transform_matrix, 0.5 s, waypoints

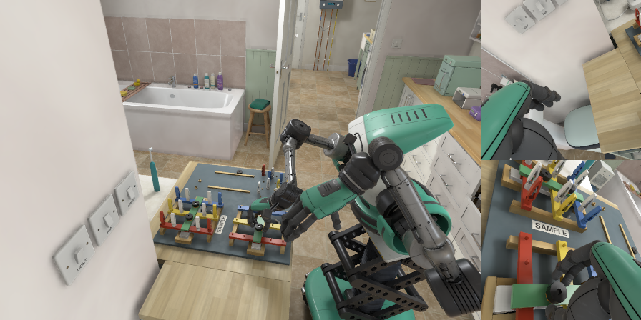R 532 43 73, 0 0 -100, 70 -71 0, 31, tips 13 22 124, 24 69 126, 6 69 125, -10 42 57, -22 41 51. L 471 346 365, 0 0 -100, -100 0 0, 96, tips 15 12 123, 21 -106 124, 4 -106 125, -13 -107 122, -28 -104 102. Base. Camera 671 794 831, -8 -84 -53, -100 9 1
right matrix: 0.712 0.702 0.004 0.532 0.702 -0.712 0.000 0.043 0.003 0.002 -1.000 0.073; gripper: 0.031; thumb: 0.013 0.022 0.124; index: 0.024 0.069 0.126; middle: 0.006 0.069 0.125; ring: -0.010 0.042 0.057; little: -0.022 0.041 0.051
left matrix: -0.001 -1.000 0.004 0.471 -1.000 0.001 -0.003 0.346 0.003 -0.004 -1.000 0.365; gripper: 0.096; thumb: 0.015 0.012 0.123; index: 0.021 -0.106 0.124; middle: 0.004 -0.106 0.125; ring: -0.013 -0.107 0.122; little: -0.028 -0.104 0.102
base: 0.000 0.000 0.000

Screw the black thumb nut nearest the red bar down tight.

right matrix: -0.301 0.954 0.004 0.533 0.954 0.301 -0.002 0.043 -0.003 0.003 -1.000 0.073; gripper: 0.033; thumb: 0.015 0.023 0.124; index: 0.024 0.071 0.126; middle: 0.006 0.071 0.126; ring: -0.010 0.040 0.066; little: -0.021 0.039 0.059
left matrix: 0.000 -1.000 0.003 0.472 -1.000 0.000 -0.002 0.346 0.002 -0.003 -1.000 0.365
base: 0.000 0.000 -0.001
